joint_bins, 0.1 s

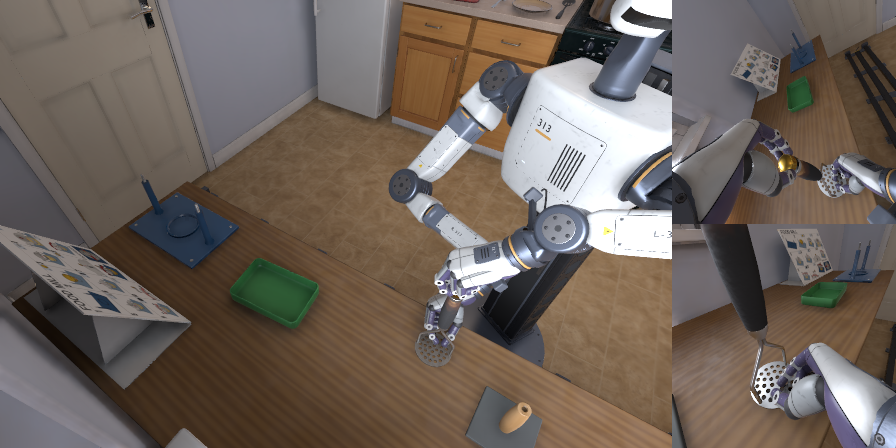R joints 37 9 -93 105 -17 -93 145, 421 112 14, 42 54 -73, 79 -61 0, 0, tips 19 36 123, 17 55 123, 6 44 72, -10 41 64, -22 39 58. L joints 143 42 -142 133 76 -31 58, 441 120 258, 0 0 -100, -81 58 0, 17, tips 15 -31 124, 24 -63 125, 6 -64 125, -10 -42 56, -22 -41 51. Torso joints 672. Base. Camera 829 372 854, -31 -61 -73, -89 45 0

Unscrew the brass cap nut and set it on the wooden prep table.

128 128 128 128 128 128 128 24 128 128 128 128 128 128 128 128 128 128 128 128 128 128 128 115 126 148 132 120 92 168 6 128 128 128 128 128 128 128 128 128 128 128 128 128 128 128 128 128 128 128
